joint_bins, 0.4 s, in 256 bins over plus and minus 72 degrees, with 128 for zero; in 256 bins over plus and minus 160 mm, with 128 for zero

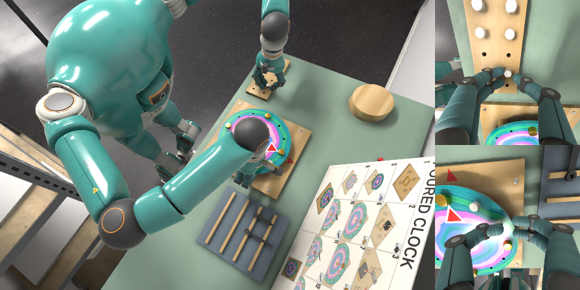R joints 108 54 -68 97 -87 92 -18, 522 -102 897, 2 3 -100, -9 -100 -3, 12, tips 0 -14 127, 12 15 130, -12 16 130. L joints 107 77 -76 120 -83 84 64, 440 205 881, 0 0 -100, 100 -7 0, 14, tips 0 18 145, 12 -13 146, -12 -13 147. Torso joints 393. Base. Camera 605 -329 1594, -27 33 -90, 88 46 -10

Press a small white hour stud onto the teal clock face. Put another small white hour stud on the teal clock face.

128 128 128 128 128 128 128 50 128 126 129 128 128 128 128 128 128 128 128 128 128 128 128 128 15 128 128 128 128 131 128 128 133 128 128 128 128 128
